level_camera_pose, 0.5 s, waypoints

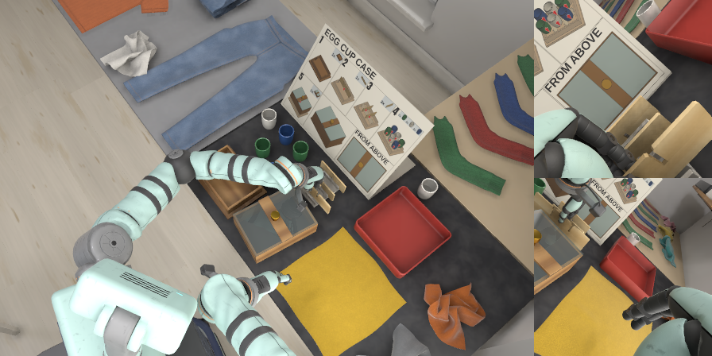R -9 1030 219, 0 100 0, 89 0 46, 81, tips 13 -10 103, 18 89 104, 3 90 105. L 121 1161 530, 0 100 1, -80 0 -60, 0, tips 13 -34 104, 18 -44 105, 3 -45 105. Base. Camera 1228, 0 90 43, 100 0 0
R498757305500600500589500546081t500500500i500500500m500500500 L530790383500600501420500440000t500500500i500500500m500500500 B500500500

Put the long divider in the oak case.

L528774383500600500420500440000t503475487i499516492m501507496
